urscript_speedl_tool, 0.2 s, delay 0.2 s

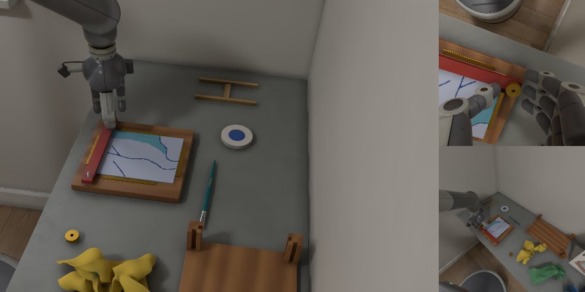R -220 841 974, 0 100 0, -17 0 98, 39, tips 0 -32 176, 30 30 178, 0 30 178, -30 30 178. Base. Camera 905, 4 69 72, 100 -6 0

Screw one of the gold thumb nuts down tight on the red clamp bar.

speedl(in_tool([-0.005, 0.001, 0.000, 0.00, 0.01, -2.01]), a=5)
rq_move(189)
set_thumb([0.000, 0.000, 0.000])
set_index([0.000, 0.000, 0.000])
set_middle([0.000, 0.000, 0.000])
set_ring([0.000, 0.000, 0.000])
set_base([0.000, 0.000, 0.00])
